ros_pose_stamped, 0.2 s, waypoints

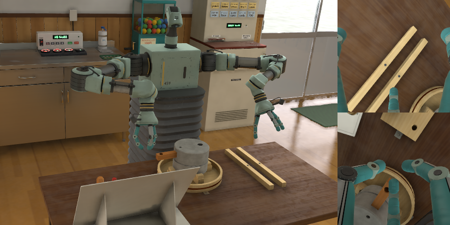R 461 -286 185, 35 -8 -93, -94 0 -35, 30, tips 0 -23 147, 20 12 147, -20 11 147. L 502 336 200, 56 15 -82, 81 -29 50, 142, tips 0 82 146, 71 -41 147, -71 -41 147. Base. Camera 1941 -907 958, -84 40 -36, 41 91 7
right_pose: {position: {x: 0.4614, y: -0.2865, z: 0.1849}, orientation: {x: -0.690, y: 0.700, z: -0.156, w: 0.098}}
right_gripper: {position: 0.0300}
right_thumb: {thumb_x: 0.0000, thumb_y: -0.0232, thumb_z: 0.1468}
right_index: {index_x: 0.0197, index_y: 0.0116, index_z: 0.1469}
right_middle: {middle_x: -0.0199, middle_y: 0.0115, middle_z: 0.1469}
left_pose: {position: {x: 0.5024, y: 0.3364, z: 0.2002}, orientation: {x: 0.754, y: 0.583, z: 0.278, w: 0.118}}
left_gripper: {position: 0.1421}
left_thumb: {thumb_x: 0.0000, thumb_y: 0.0821, thumb_z: 0.1465}
left_index: {index_x: 0.0711, index_y: -0.0410, index_z: 0.1465}
left_middle: {middle_x: -0.0712, middle_y: -0.0411, middle_z: 0.1469}
base: {forward: 0.0000, left: 0.0000, turn_left: 0.000}

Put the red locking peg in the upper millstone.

right_pose: {position: {x: 0.4739, y: -0.3547, z: 0.1629}, orientation: {x: -0.685, y: 0.696, z: -0.190, w: 0.100}}
right_gripper: {position: 0.0298}
right_thumb: {thumb_x: 0.0000, thumb_y: -0.0232, thumb_z: 0.1469}
right_index: {index_x: 0.0196, index_y: 0.0116, index_z: 0.1470}
right_middle: {middle_x: -0.0199, middle_y: 0.0114, middle_z: 0.1471}
left_pose: {position: {x: 0.5027, y: 0.3361, z: 0.2001}, orientation: {x: 0.754, y: 0.583, z: 0.278, w: 0.117}}
left_thumb: {thumb_x: 0.0000, thumb_y: 0.0811, thumb_z: 0.1468}
left_middle: {middle_x: -0.0714, middle_y: -0.0405, middle_z: 0.1468}
base: {forward: 0.0000, left: -0.0001, turn_left: 0.000}
